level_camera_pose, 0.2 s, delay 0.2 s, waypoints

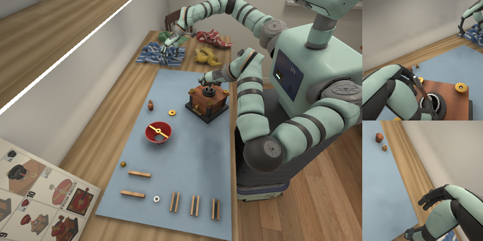R -53 482 874, 0 100 0, -94 0 -34, 48, tips 13 9 105, 20 70 106, 5 70 105. L 118 451 585, 0 91 42, 100 1 -3, 15, tips 14 -20 90, 14 -58 92, 5 -36 61. Camera 594, 0 76 66, 100 0 0
R487620469500600500406500466048t500500500i500500500m500500500 L529613396500591542600501497015t500500500i500500500m500500500

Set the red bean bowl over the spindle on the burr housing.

Rm501500501 L530594396501591541600500497014m500500501
